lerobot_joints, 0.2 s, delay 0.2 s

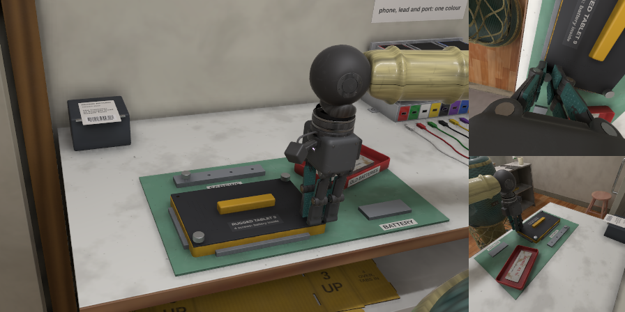R joints 109 45 86 124 -74 -90 -12, 571 -97 47, 0 0 -100, 100 1 0, 13. Torso joints 393. Camera -31 285 513, 82 -31 -47, -33 -94 5
{"j1.pos": 109.0, "j2.pos": 44.7, "j3.pos": 85.8, "j4.pos": 124.2, "j5.pos": -73.6, "j6.pos": -90.0, "j7.pos": -11.7, "grip.pos": 12, "t1.pos": 393.2}

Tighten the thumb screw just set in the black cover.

{"j1.pos": 112.6, "j2.pos": 44.5, "j3.pos": 81.8, "j4.pos": 124.0, "j5.pos": -72.0, "j6.pos": -87.4, "j7.pos": 35.8, "grip.pos": 7, "t1.pos": 393.3}
